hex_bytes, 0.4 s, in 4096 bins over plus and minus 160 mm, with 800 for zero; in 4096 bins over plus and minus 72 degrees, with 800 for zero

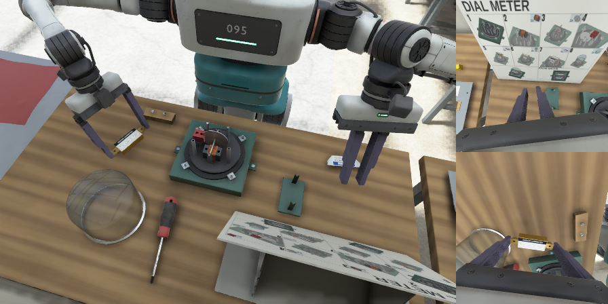R -265 632 453, 28 94 -21, 62 -1 78, 114. L 259 511 274, -2 92 -38, -100 0 6, 22. Base. Camera 1586, 1 84 54, 100 -1 0

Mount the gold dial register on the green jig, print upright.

4589685188C4839A3530E800800800800800800D30800800800
